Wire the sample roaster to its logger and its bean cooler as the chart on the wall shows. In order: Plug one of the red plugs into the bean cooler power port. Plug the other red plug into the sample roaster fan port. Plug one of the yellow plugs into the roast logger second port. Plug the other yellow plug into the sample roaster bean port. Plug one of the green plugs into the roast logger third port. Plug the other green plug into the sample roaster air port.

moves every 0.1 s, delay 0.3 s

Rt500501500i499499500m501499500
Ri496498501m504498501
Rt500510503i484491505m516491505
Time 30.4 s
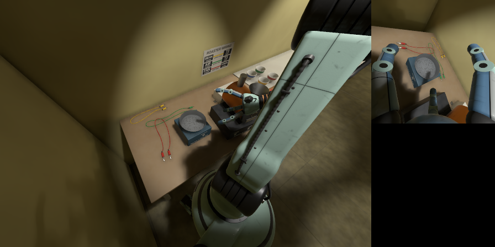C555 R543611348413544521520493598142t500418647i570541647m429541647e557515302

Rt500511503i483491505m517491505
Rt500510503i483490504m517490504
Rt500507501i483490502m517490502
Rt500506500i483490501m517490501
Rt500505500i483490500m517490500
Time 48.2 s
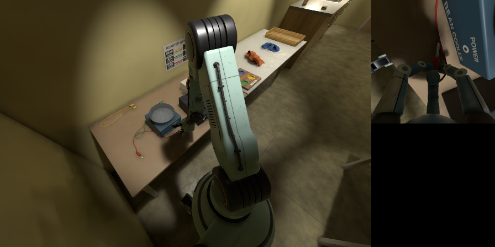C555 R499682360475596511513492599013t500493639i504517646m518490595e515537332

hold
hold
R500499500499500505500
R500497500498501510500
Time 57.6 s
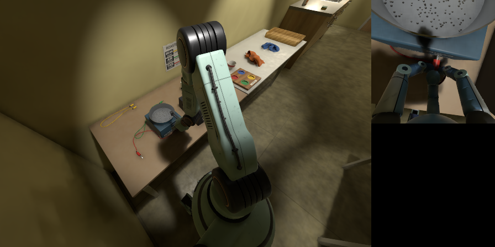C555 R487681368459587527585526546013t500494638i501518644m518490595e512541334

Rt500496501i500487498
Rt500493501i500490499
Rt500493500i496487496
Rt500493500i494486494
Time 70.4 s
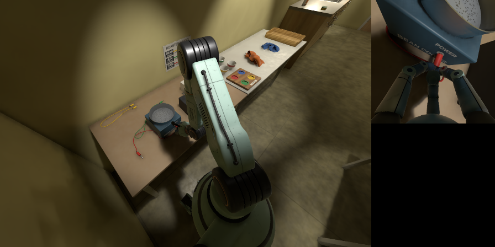C555 R489682367458572556572488569009t500495644i496512643m518490595e508551341

hold
hold
R499500506497501505500
R499500506492501510500
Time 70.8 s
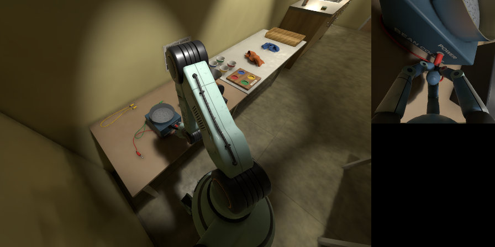C555 R489683367465570562570475567009t500495644i496511643m518490595e502553339

R499500507490501511500
R499500507490501511500
R499500506490501512500
R499500506490500512500
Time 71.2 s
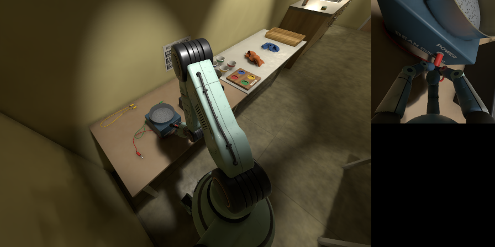C555 R489683367458572555572489569009t500495644i496511643m518490595e507551341

R499500506490500512500
R499501506490501512500
R499501506490501511500
R499500506491500510500
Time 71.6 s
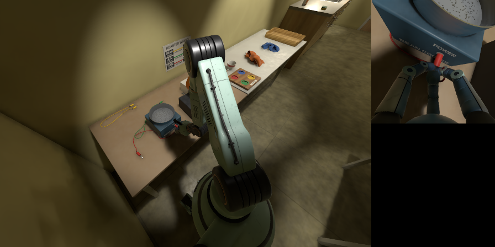C555 R489682367446572544572512569009t500495644i496512643m518490595e516551343

R499500505494500507500
R499501505
R499501504500501501500
hold
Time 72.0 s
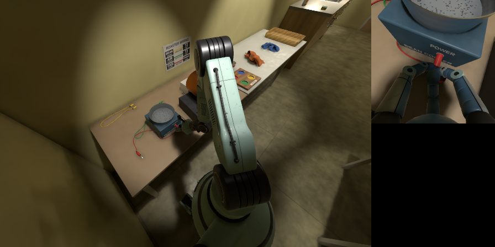C555 R489682368436569534569530566009t500495644i496512643m518490595e522552346

hold
R500501503
R501500502
R501500501
R501501501
R502501501
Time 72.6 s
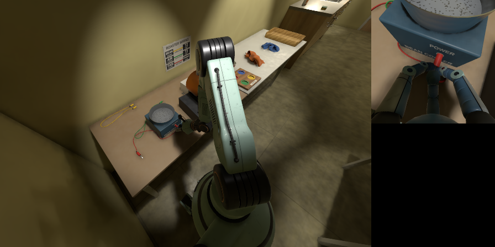C555 R489682368436569534569531566009t500495644i496512643m518490595e523553346

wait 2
Rt500491503i504488498
Rt500491500i506489498
Rt500489501i507490498
Rt500489501i506490498
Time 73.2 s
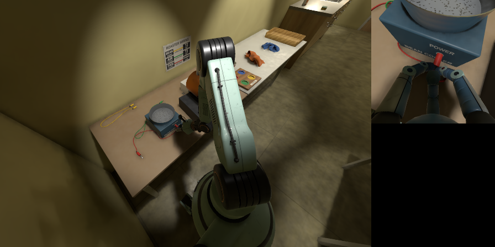C555 R489682368436568535569531566009t500495644i497511643m518490595e523553346

Rt500489500i503488496
Rt500489500i501487496
Rt500489500i499486496
Rt500489499i498486496
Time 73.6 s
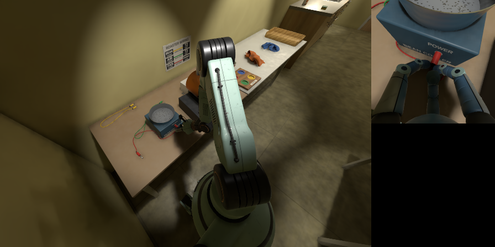C555 R490683368436569535569531565014t500481646i501506642m518490595e523553346

Rt500489499i497485496
Rt500490499i497485496
Rt500494499
Rt500497499
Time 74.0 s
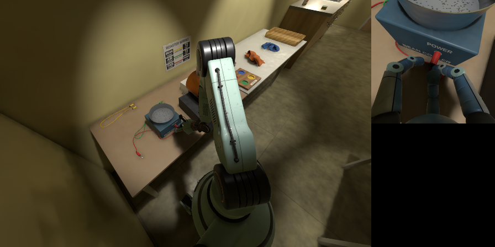C555 R490683368436569535569531565022t500467645i499504641m518490595e523553346

R498498497i499486494
R504491498i501488495
R512483500500500500500i504489496
R517477503500504497500i507490497
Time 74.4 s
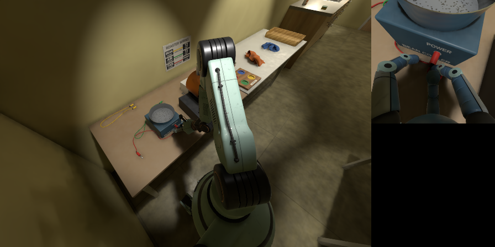C555 R490682368436569535569531565027t500459644i498503642m518490595e523553346

R517477508500509493500t500501500i503501501
R514478513500514489500t500503499i500507503
R511480515500519486500t500504498i498507502
R510482515501522487500i498505501
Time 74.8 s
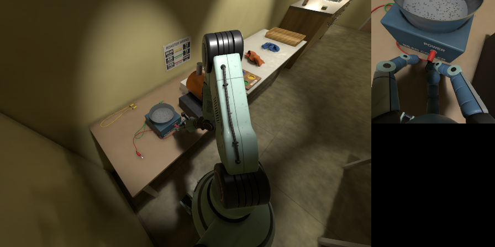C555 R496675369440571538573529562030t500459644i503492638m518490595e527543340

R508485514501521489500t500502498
R506486515501520490500
R504487517502519492500t500501499
R502489519502518494500
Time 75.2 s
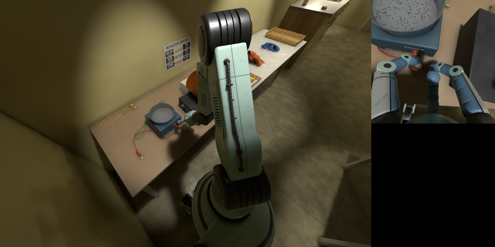C555 R502667376466579552591514539023t500463642i501500641m518490595e520531327

R499490522502517495500
R496492524501516496500
R494494526501514497500
R491496528501513498500
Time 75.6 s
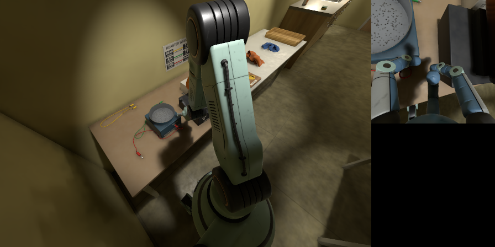C555 R504661384490580560599504512022t500464641i500500641m518490595e514528322

R489497529502513499500
R485497530502513500500
R483498531501512501500
R481500531501512501500
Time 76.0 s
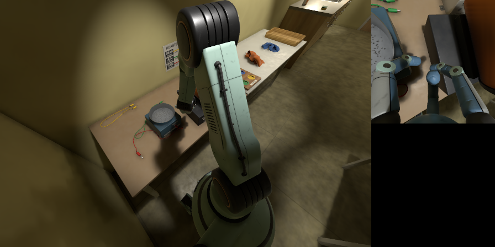C555 R501659396505579561600501491022t500464641i500500641m518490595e509531323

R479502531500512501500
R475504528499513502500
R472506526499515502500
R467508523499518502500
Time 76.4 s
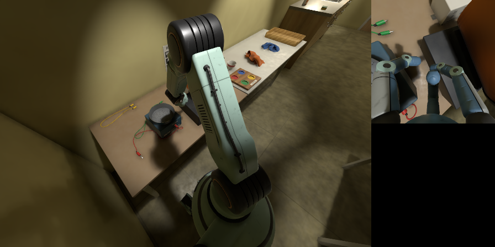C555 R494658410515578560596502473022t500464641i500500641m518490595e503539328

R465509520498520501500
R467508516497523500500
R471507512496524500500
R477505509496521501500
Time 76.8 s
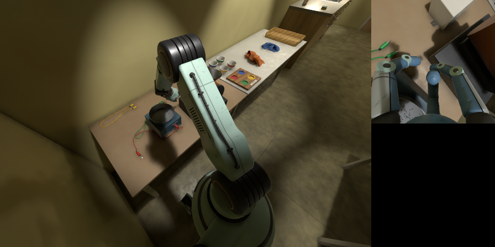C555 R481661420527580553586504450022t500464641i500500641m518490595e494553334

R484503507496516502500
R491501505497511502500
R494501503498508502500
R497500502499504501500
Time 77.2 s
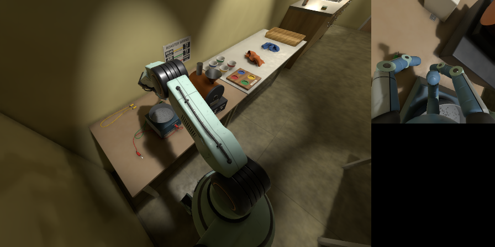C555 R470664425541584536566500425022t500464641i500500641m518490595e487572339

hold
hold
hold
B504502500
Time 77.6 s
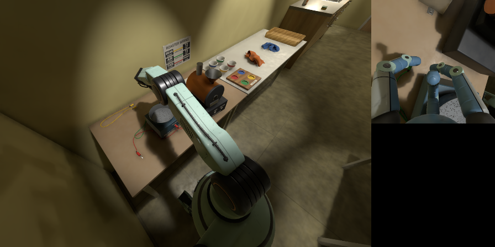C555 R468664425543586529558499418022t500464641i500500641m518490595e486578341

B515508500
B529514500
B537519500
B538519500
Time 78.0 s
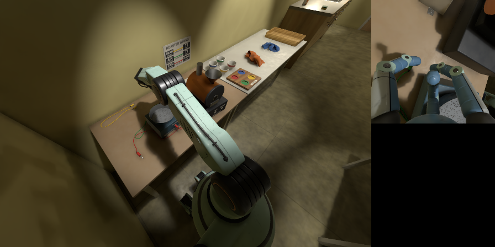C555 R467664426542586529558499419022t500464641i500500641m518490595e485578341

R500501500 B529514500
B514507500
hold
hold
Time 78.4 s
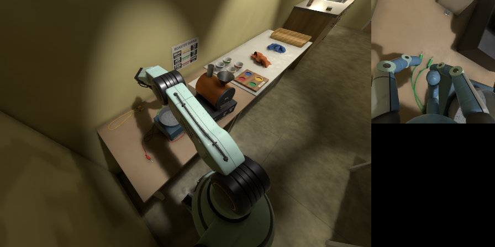C555 R468665425543585529558498419022t500464641i500500641m518490595e489578340

hold
hold
hold
hold
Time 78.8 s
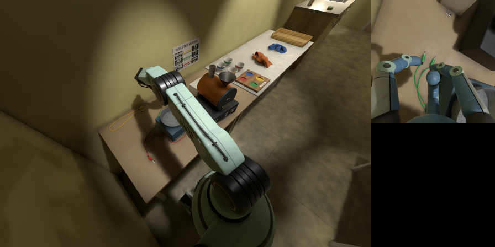C555 R468664426543586529558499419022t500464641i500500641m518490595e486578341

hold
hold
R499511501500501502500
R498522501500502503500
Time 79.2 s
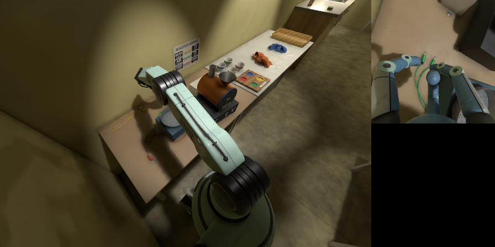C555 R468664426543586529558499419022t500464641i500500641m518490595e486578341

R498531501500501502500
R497535501
R497530501500499499500
R498521501501498498500
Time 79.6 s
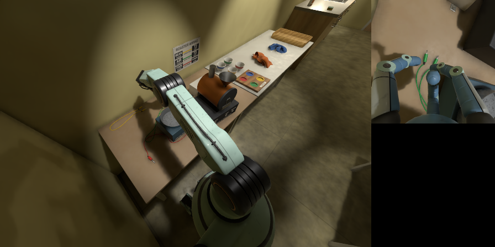C555 R467675426541587528557500418022t500464641i500500641m518490595e486584342

R499511500
hold
R500500500
hold
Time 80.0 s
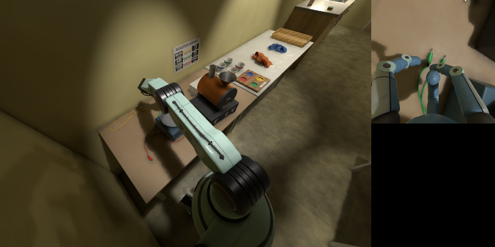C555 R466683426542586530558500418022t500464641i500500641m518490595e485592343

R500500501500499500500t500501499
R502503500500496500500
R505507500500492500500t500501499
R507509500500489500500
R508509501500488500500
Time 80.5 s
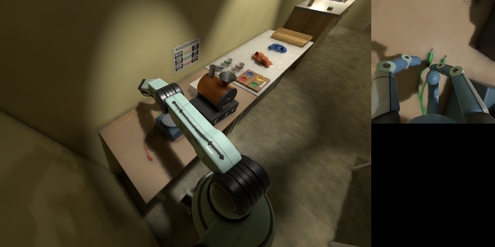C555 R466683427541586530559500419021t500465640i500500641m518490595e485591343

R506509500500490500500
R504509500500493500500
R502510501
R500510501
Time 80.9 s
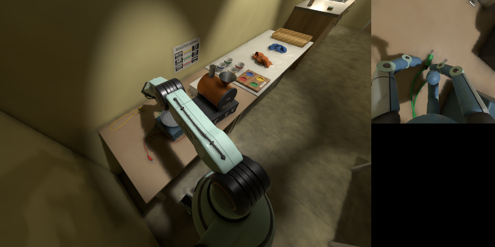C555 R469687427536586537571500430021t500465640i500500641m518490595e486586343

R499507500
hold
R500500500
hold
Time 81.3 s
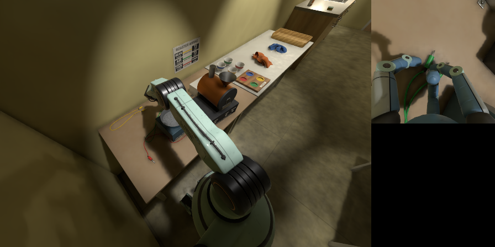C555 R470691427535586538574500433021t500465640i500500641m518490595e487588343

hold
Rt500508499
Rt500509502
Rt500508502
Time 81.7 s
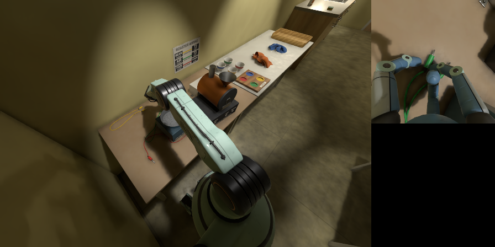C555 R470691427535586538574500433021t500465640i500500641m518490595e487588344

Rt500509501
Rt500511499
Rt500513497
Rt500514495i501499500
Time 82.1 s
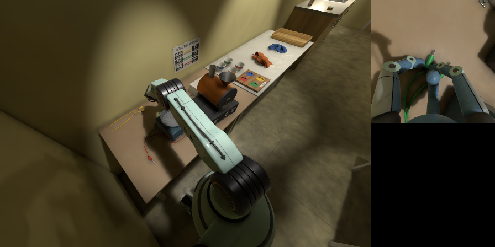C555 R470691427535586538574500433015t500474641i500500641m518490595e487588344

Rt500515494i501495500
Rt500515493i501491499
Rt500515493i499489497
Rt500515493i496488495
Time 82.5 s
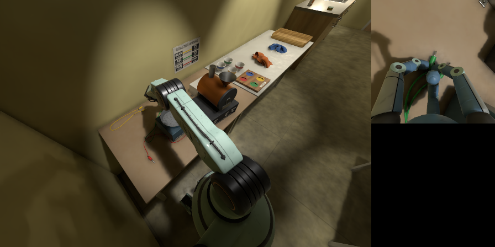C555 R470691427535586538574500433011t500485640i501506643m518490595e487588344

Ri495487494
hold
R500498500
R500494500
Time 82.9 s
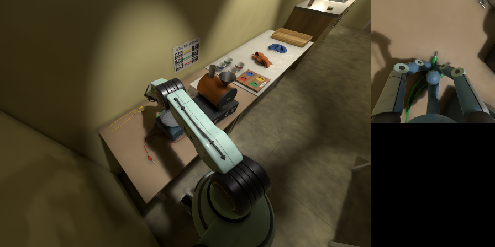C555 R470691427535586538574500433011t500489640i500509643m518490595e487587344

R500490500
R500488500
R500487500
R500488500
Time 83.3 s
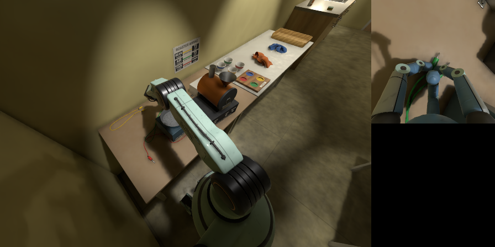C555 R470689427535586538574500433011t500490640i499509643m518490595e487585343

R500492500
R500498500
R500500500
hold
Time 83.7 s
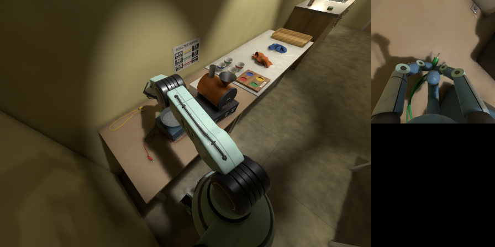C555 R470684427535586538574500433011t500490640i499509643m518490595e487582343

R499499499500500501500
R492494495501501504500
R484488490502501508500
R476481482502502511500
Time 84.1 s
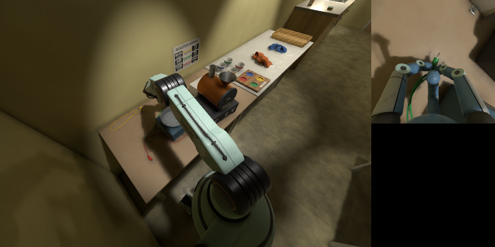C555 R470683427534586538574500433011t500490640i499509643m518490595e487581343

R470475474502503513500
R467470466502503514500
R467468460501503513500
R469467455500503511500
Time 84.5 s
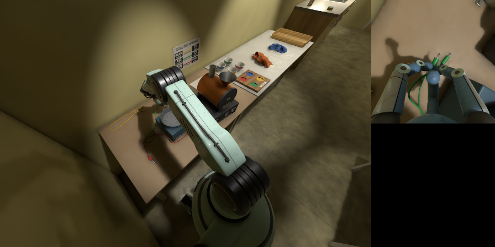C555 R457674418520589541570516431010t500490640i498509643m518490595e486568337

R472467451499502509500
R478469450498500506500
R481470447498499504500
R487471446498499501500
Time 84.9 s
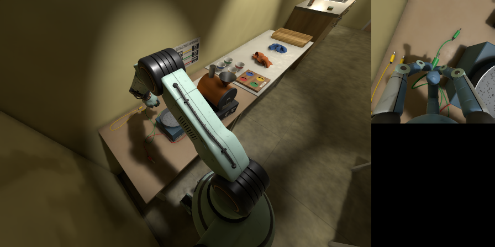C555 R445661400508591541565527429010t500490640i498509643m518490595e485549325

R492472446498498498500
R498473447498496496500
R504476451497496494500
R511480457496496493500
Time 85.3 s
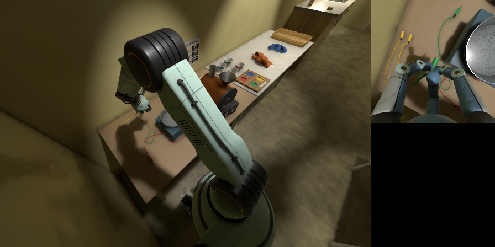C555 R438648376504592540566528430010t500490640i498509643m518490595e487535310

R517484463496496492500
R522485465495496492500
R526486466495495492500
R531485466496495491500
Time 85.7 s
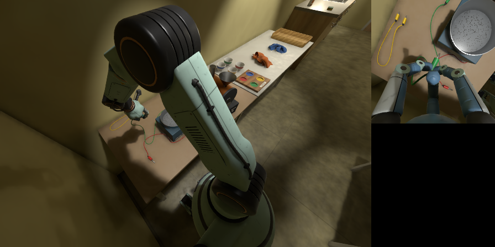C555 R443639357510592537572519434010t500490640i498509643m518490595e493525299

R536483464497494491500
R539482462499494491500
R541481463501493491500
R540482467502493492500
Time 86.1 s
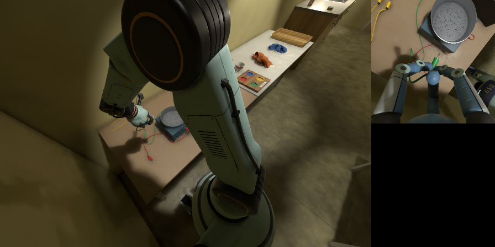C555 R456633341517593534579507439010t500490640i498509643m518490595e503517290

R537485473503494494500
R528490482503495495500
R519494488502497496500
R509497495501499498500
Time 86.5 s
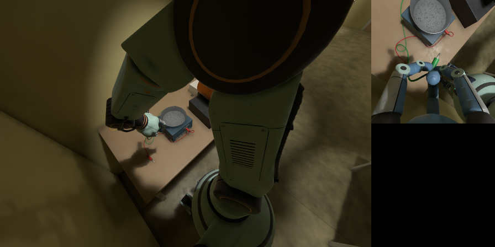C555 R473625326523589539585501448010t500490640i498509643m518490595e518509280

hold
R500500500500500499500
hold
hold
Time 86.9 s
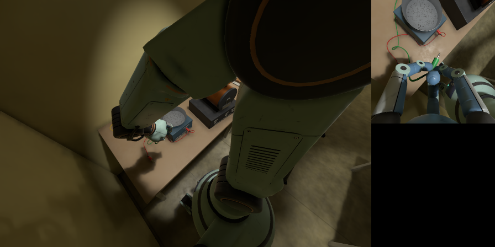C555 R479623323524588542587500450010t500490640i498509643m518490595e523508278

hold
R501510499500499500500
R502522498500497500500
R502533497500495500500
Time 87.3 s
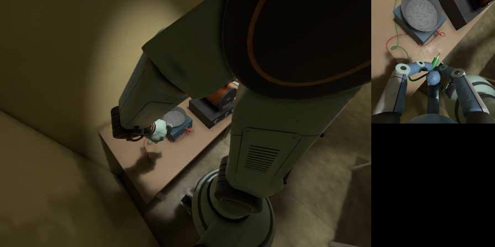C555 R479624323524587542587500450010t500490640i498509643m518490595e522508278

R502540497500493500500
R502542496500492501500
R502543495500492501500
R500542492500492501500
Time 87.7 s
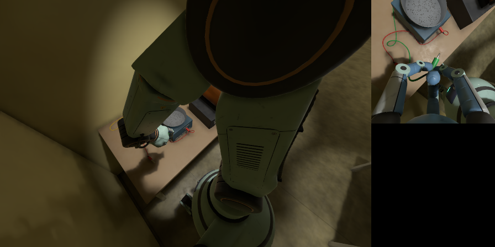C555 R479640322521587544591499458010t500490640i498509643m518490595e513511282

R496539488499493500500
R492534483499491500500
R488529479500487501500
R485526476500485501500
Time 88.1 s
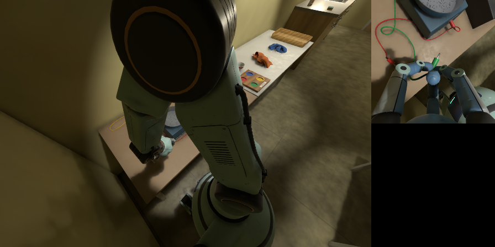C555 R478658318516587546595499469010t500490640i498509643m518490595e496519286

R483524475500484501500
R481522476500486501500
R479522477499488500500
R477520480499489500500
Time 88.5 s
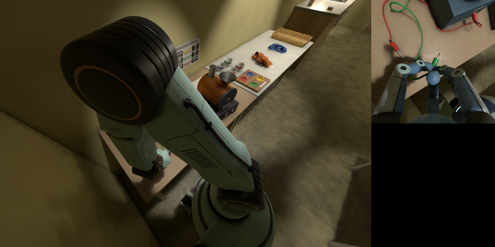C555 R472668309506587549599500488010t500490640i498509643m518490595e481528283

R475518482499488501500
R474516484499487501500
R474515486500486500500
R476515487500487500500
